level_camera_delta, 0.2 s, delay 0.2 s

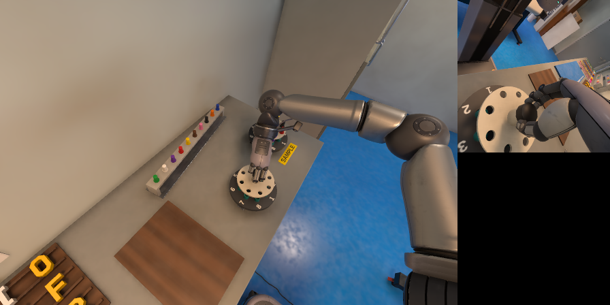R 127 504 321, 0 100 1, -22 1 -97, 25, tips 12 20 104, 21 57 105, 5 58 105, -8 34 53. Base. Camera 630, 6 79 61, 100 -8 0

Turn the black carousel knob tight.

R500501499500625500484t502512497i498490498m500492498r500500497 B500500500
